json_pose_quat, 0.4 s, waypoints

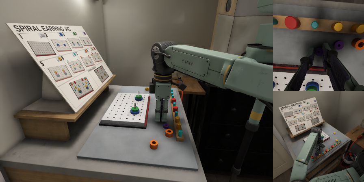R 584 68 29, 0 0 -100, -8 100 0, 19. Base. Camera 601 588 345, 14 -91 -38, -99 -14 -1
{"arm": {"position": [0.584, 0.068, 0.029], "rotation": [0.000, 0.041, -0.999, 0.001], "gripper": 0.019}, "base": [0.000, 0.000, 0.000]}

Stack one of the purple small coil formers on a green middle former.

{"arm": {"position": [0.597, 0.053, 0.072], "rotation": [-0.001, 0.034, -0.999, 0.001], "gripper": 0.000}}
